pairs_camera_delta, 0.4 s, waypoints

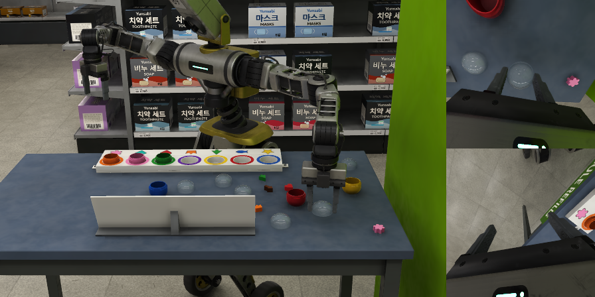R -469 -203 2116, 2 93 38, 71 25 -65, 110. L 262 155 1512, 2 93 38, 98 6 -20, 53. Base. Camera 779, -2 -92 -38

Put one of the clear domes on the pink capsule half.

R: position x=+0 y=+0 z=+0 rotation rx=-0.1 ry=-0.1 rz=+0.0 | L: position x=-70 y=-47 z=+36 rotation rx=+0.2 ry=+0.2 rz=-0.1 grip=-3 | base forward=-1 left=+0 turn_left=+0.0
